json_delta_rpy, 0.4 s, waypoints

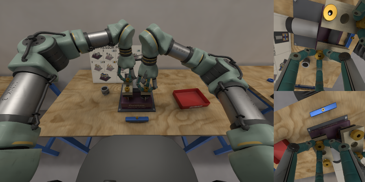R 469 -52 188, 0 0 -100, 75 67 0, 27, tips 0 -21 146, 19 11 147, -18 11 146. L 549 53 188, 0 0 -100, -75 -67 0, 25, tips 0 20 147, 17 -10 146, -18 -11 147. Base. Head 0 45. Camera 108 0 530, 70 0 -71, 0 -100 0

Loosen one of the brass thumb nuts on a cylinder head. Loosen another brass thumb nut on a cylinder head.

{"right": {"position": {"x": -0.6, "y": -0.1, "z": -3.6}, "rotation": {"roll": 0.0, "pitch": -0.1, "yaw": 4.6}, "grip": 0.05, "thumb": {"thumb_x": 0.0, "thumb_y": 13.2, "thumb_z": -5.9}, "index": {"index_x": -17.8, "index_y": -9.7, "index_z": -9.3}, "middle": {"middle_x": 16.4, "middle_y": -9.9, "middle_z": -9.3}}, "left": {"position": {"x": 0.6, "y": 0.4, "z": -4.0}, "rotation": {"roll": 0.0, "pitch": -0.2, "yaw": 4.4}, "grip": 0.04, "thumb": {"thumb_x": 0.0, "thumb_y": -16.0, "thumb_z": -7.8}, "index": {"index_x": -18.7, "index_y": 10.4, "index_z": -10.9}, "middle": {"middle_x": 19.5, "middle_y": 11.3, "middle_z": -10.8}}, "base": {"forward": 0.3, "left": 0.3, "turn_left": 0.0}, "head": {"pan": 0.1, "tilt": -0.1}}
